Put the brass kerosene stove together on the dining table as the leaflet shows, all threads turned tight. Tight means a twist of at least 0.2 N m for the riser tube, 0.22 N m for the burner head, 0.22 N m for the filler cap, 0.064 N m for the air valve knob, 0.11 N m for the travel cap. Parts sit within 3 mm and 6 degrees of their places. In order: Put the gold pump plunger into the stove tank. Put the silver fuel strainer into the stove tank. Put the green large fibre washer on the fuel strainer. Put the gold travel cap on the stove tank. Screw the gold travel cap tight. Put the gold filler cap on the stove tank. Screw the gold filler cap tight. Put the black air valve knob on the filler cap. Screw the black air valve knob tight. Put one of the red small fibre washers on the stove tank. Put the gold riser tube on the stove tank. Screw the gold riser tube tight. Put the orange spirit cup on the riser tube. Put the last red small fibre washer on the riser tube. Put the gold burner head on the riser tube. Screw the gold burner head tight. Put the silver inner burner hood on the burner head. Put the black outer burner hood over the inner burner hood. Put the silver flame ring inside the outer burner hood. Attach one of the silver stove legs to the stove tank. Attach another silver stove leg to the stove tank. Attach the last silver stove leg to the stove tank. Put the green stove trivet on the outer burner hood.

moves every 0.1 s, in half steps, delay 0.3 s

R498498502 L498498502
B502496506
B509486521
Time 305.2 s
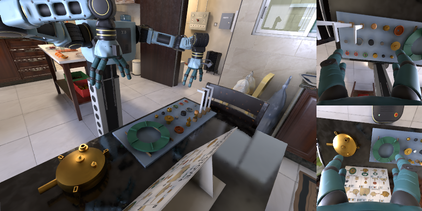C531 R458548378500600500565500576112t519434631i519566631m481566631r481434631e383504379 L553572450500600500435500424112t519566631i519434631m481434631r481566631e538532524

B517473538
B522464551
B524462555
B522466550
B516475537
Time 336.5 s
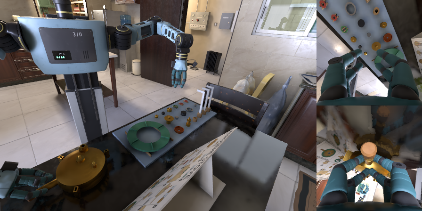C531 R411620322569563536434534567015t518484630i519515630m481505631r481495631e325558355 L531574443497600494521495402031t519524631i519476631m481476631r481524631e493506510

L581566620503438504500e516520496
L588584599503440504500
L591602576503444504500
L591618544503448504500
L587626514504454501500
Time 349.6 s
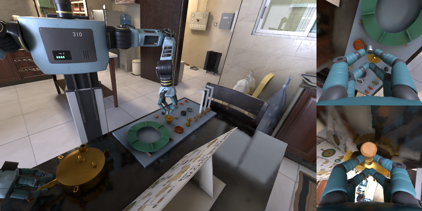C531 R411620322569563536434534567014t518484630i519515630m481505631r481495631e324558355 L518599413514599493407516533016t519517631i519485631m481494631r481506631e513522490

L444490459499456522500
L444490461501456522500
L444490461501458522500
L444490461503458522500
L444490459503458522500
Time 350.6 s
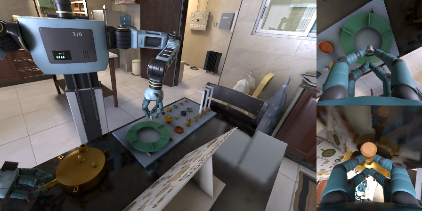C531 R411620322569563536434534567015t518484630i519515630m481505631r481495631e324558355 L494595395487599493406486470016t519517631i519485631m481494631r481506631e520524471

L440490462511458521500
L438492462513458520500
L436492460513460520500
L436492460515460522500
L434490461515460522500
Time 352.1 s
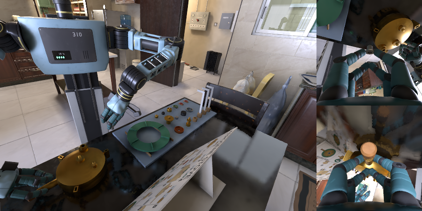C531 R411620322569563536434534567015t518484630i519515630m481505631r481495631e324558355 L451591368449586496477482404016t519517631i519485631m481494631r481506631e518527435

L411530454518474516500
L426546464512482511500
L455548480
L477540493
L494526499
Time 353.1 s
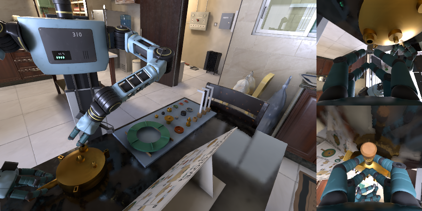C531 R411620322569563536434534567015t518484630i519515630m481505631r481495631e324558355 L426600354436577496506501400016t519517631i519485631m481494631r481506631e506536415

hold
L501500504
L503500504
hold
hold
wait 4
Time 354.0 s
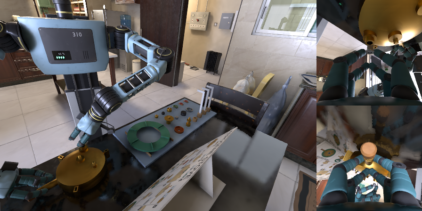C531 R411620322569563536434534567015t518484630i519515630m481505631r481495631e324558355 L426600354437577496506500400016t519517631i519485631m481494631r481506631e506537415

hold
L501502504500500498500
L501504504
L500506502
L500508502
L500510502
L498512502
L498512502
L500514502
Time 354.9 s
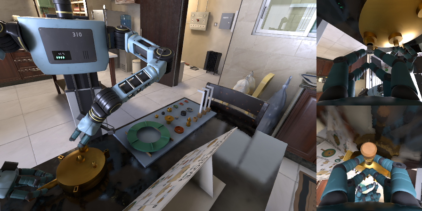C531 R411620322569563536434534567015t518484630i519515630m481505631r481495631e324558355 L427602355437578496506500400016t519517631i519485631m481494631r481506631e506537415

L500512502
L500508502
hold
hold
hold
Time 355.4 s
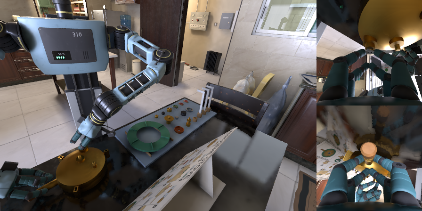C531 R411620322569563536434534567015t518484630i519515630m481505631r481495631e324558355 L426605355437578496506500400016t519517631i519485631m481494631r481506631e505538415

Lt500497499i500505498m500506498r500494498
Lt500499500i500501500m500502500r500498500
Lt500501500i500499500m500499500r500501500
Lt500504500i500497500m500497500r500503500
Lt500506500i500495500m500494499r500507499
Lt500509500i500492499m500486499r500515499
Lt500503500i500496500
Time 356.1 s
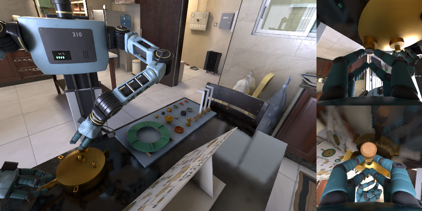C531 R411620322569563536434534567015t518484630i519515630m481505631r481495631e324558355 L426605355437578496506500400018t519518631i519484632m481492632r481507632e505538415

Lt500499500
hold
hold
L501486504
L505470507t500506500i500494500m500494500r500506500
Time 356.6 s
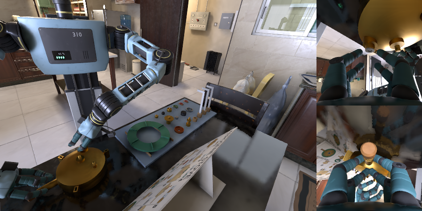C531 R411620322569563536434534567015t518484630i519515630m481505631r481495631e324558355 L426605355437578496506500400029t519523631i519478631m481479631r481521631e505538415

L524456529500502498500t500509500i500491500m500491500r500509500
L548450556499502496500
L577460588499504492500e560458584
L596474610498506488500
L608488622498508486500
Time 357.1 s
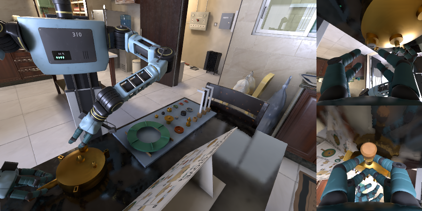C531 R411620322569563536434534567015t518484630i519515630m481505631r481495631e324558355 L429600357438578496506500400040t519529631i519472631m481473631r481528631e507536416

L611498628498510484500
L611504630499512482500
L609508628499512482500
L609512628499512480500
L609514628499514480500
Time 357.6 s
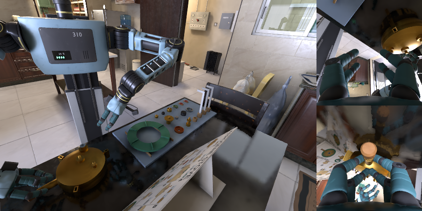C531 R411620322569563536434534567015t518484630i519515630m481505631r481495631e324558355 L450596380445584496502497400046t519531631i519469631m481469631r481531631e520529440

L611516630499514478500
L611516630499514478500
L611518628501514478500e442478637
L609518628501514478500e437480626
L609518628501514478500e427480613
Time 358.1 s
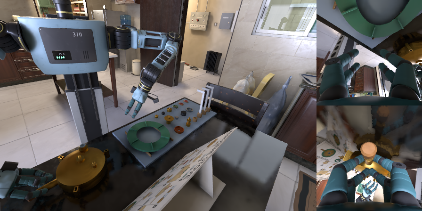C531 R411620322569563536434534567015t518484630i519515630m481505631r481495631e324558355 L473599406457590498493494400046t519531631i519469631m481469631r481531631e520525474

L609518630501514478500e421478602
L611520630501514478500e423476585
L611522630503512479500e429476570
L611524630503512479500e438480551
L609528630503512481500e449478539
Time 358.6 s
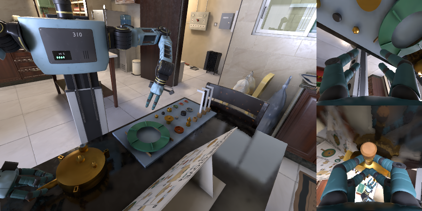C531 R411620322569563536434534567015t518484630i519515630m481505631r481495631e324558355 L497603433472596500483495402046t519531631i519469631m481469631r481531631e505520501

L609534628501510482500e459488528
L606540625502510484500e474494518
L594552610502508486500e491506507
L577560592503506490500
L549560562
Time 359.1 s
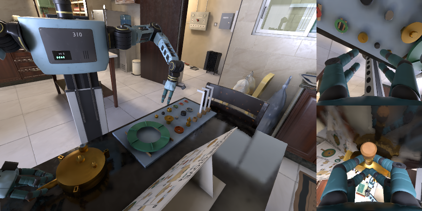C531 R411620322569563536434534567015t518484630i519514630m481505631r481495631e324558355 L520609459484599502475498403046t519531631i519469631m481469631r481531631e492516512

L525550533
L508532515
hold
hold
hold
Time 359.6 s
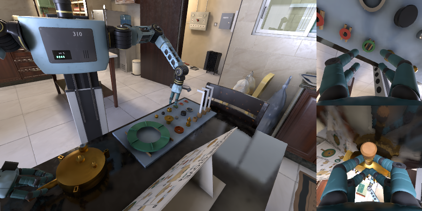C531 R411620322569563536434534567015t518484630i519515630m481505631r481495631e325558355 L533620473489599503472500404046t519531631i519469631m481469631r481531631e493518512

hold
hold
hold
L498500500
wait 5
L496504501
L494510501
L492520501500500498500
L494528501
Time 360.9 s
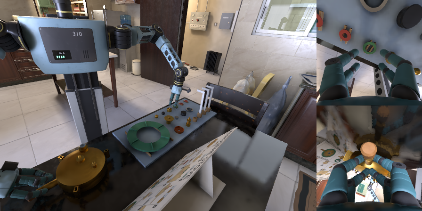C531 R411620322569563536434534567015t518484630i519515630m481505631r481495631e325558355 L533622474490599503472500404046t519531631i519469631m481469631r481531631e494518511

L496528501
L498522502e507512495
L498512502
hold
hold
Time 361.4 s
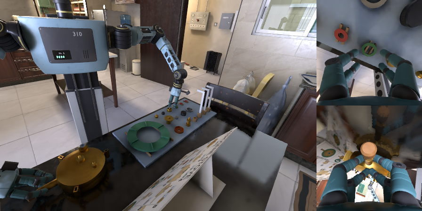C531 R411620322569563536434534567015t518484630i519515630m481505631r481495631e325558355 L532626474490599503472500404046t519531631i519469631m481469631r481531631e496519510

Lt500495500i500505500m500505500r500495500
Lt500497499i500505499m500505499r500495499
Lt500495500i500508499m500507499r500493499
Lt500495500i500508499m500507499r500493499
Lt500496500i500507499
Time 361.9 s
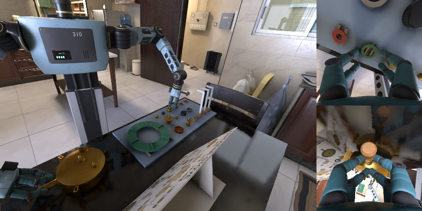C531 R411620322569563536434534567015t518484630i519515630m481505631r481495631e325558355 L532627474491600503472500404043t519530631i519470631m481471631r481529631e496520510

Lt500495499i500506499m500505499r500495499
Lt500495499i500505499m500505499r500495499
hold
Li500505499
Lm500502500r500498500
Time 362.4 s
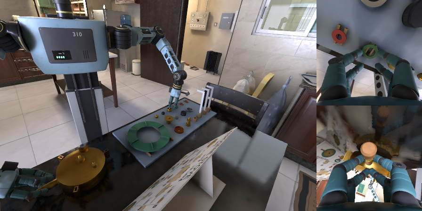C531 R411620322569563536434534567015t518484630i519515630m481505631r481495631e325558355 L532627474491600503472500404031t519525630i519478630m481479630r481521630e496520510

Lt500496500i500506499
L498498500
L498494500
L498486502
L498476502
L495460491
L488446471
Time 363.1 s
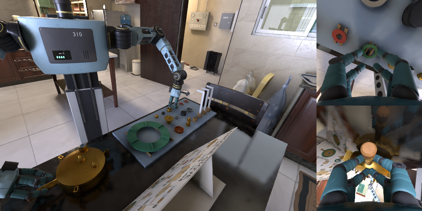C531 R411620322569563536434534567015t518484630i519515630m481505631r481495631e325558355 L532627474490599503472500404030t519524631i519478631m481483629r481517629e496520510

L476438443500498500500e489488508
L462440414500496500500
L451446394500494500500
L443456381500494502500
L438462377498492502500
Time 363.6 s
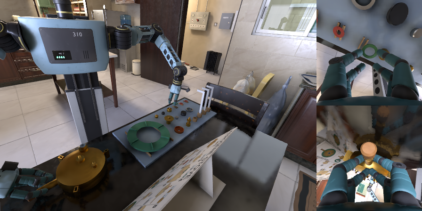C531 R411620322569563536434534567015t518484630i519515630m481505631r481495631e325558355 L530617468491600503472500404029t519524631i519478631m481483629r481517629e494517512

L437468378498492502500e549518459
L433472378498492500500e553522448
L431474380498492500500e560522435
L427476381500490500500e562520423
L425476383500490500500
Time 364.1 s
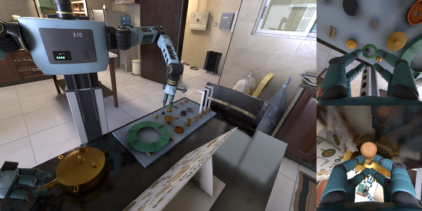C531 R411620322569563536434534567015t518484630i519515630m481505631r481495631e324559355 L518609442490599503478500403029t519524631i519478631m481483629r481517629e500518506

L421478386498490500500
L418478388498490500500
L412480391498490500500
L408480394498488500500
L405480396498488500500
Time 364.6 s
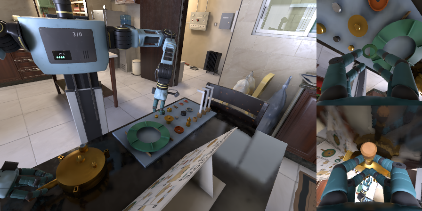C531 R411620322569563536434534567015t518484630i519515630m481505631r481495631e324558355 L503604417491600502484501401029t519524631i519478631m481483629r481517629e513522490

L401480401498490500500e519506360
L398480405498490502500
L394480408498490502500
L391480412498490502500
L389482414498490500500
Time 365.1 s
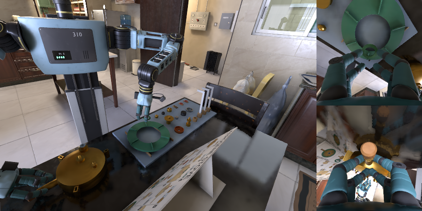C531 R411620322569563536434534567015t518484630i519515630m481505631r481495631e324558355 L484600394491600502492501400029t519524631i519478631m481483629r481517629e522525463

L385484417498490500500e457502363
L384486421498490500500
Rt500513495i500479490 L380486424498492500500
L379490426498492502500
L377496430498492502500
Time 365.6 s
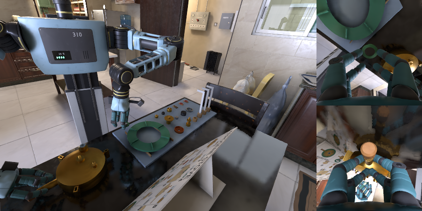C531 R411620322569563536434534567015t518484630i519515630m481505631r481495631e324558355 L461597375491600501499501400029t519524631i519478631m481483629r481517629e518526433

L377504432498492502500
L387520441
L407540454496496501500
L435550471
L468548486
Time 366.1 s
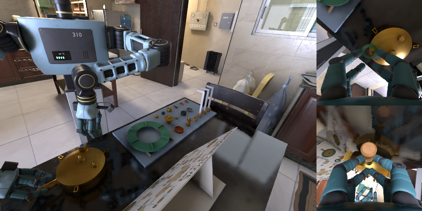C531 R411620322569563536434534567015t518484630i519515630m481505631r481495631e324558355 L435596360491600501505501400029t519524631i519478631m481483629r481517629e502528408

L489536495
hold
hold
hold
hold
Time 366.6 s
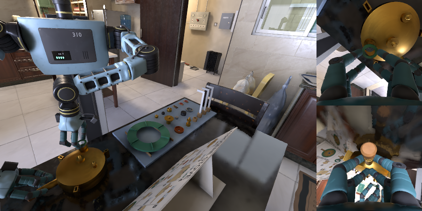C531 R411620322569563536434534567015t518484630i519515630m481505631r481495631e324558355 L424604354491600500506500400029t519524631i519478631m481483629r481517629e490533399

hold
hold
L502500502
hold
hold
L503498504
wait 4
